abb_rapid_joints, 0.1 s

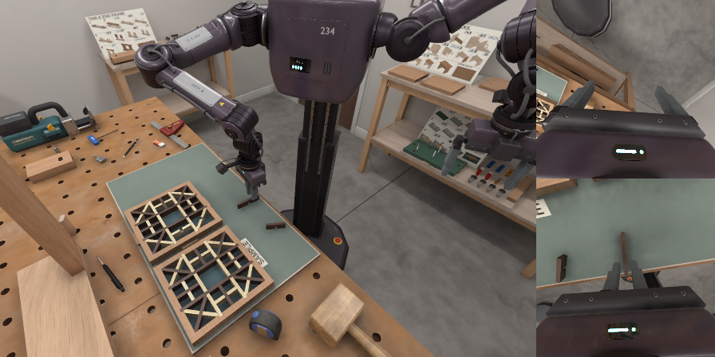R joints 79 35 -107 115 -72 -18 24, 349 -109 52, 0 0 -100, -57 -82 0, 20. L joints 14 129 -19 124 -65 30 120, 329 433 290, 0 0 -100, 0 100 0, 110. Torso joints 876. Base. Camera 906 192 702, -67 -29 -68, -38 92 -2
T_ROB_R: MoveAbsJ [79.2,34.8,-107.3,114.8,-72.2,-18.0,23.5], vmax, fine, tool0;
T_ROB_R: g_MoveTo 19.8;
T_ROB_L: MoveAbsJ [13.6,129.2,-19.1,124.5,-65.0,29.6,119.7], vmax, fine, tool0;
T_ROB_L: g_MoveTo 110.0;
Set_torso [876.3];
Set_base [0.0,0.0,0.0];

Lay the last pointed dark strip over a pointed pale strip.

T_ROB_R: MoveAbsJ [78.8,34.7,-107.5,114.5,-71.9,-18.3,23.3], vmax, fine, tool0;
Set_base [-0.1,0.0,0.0];
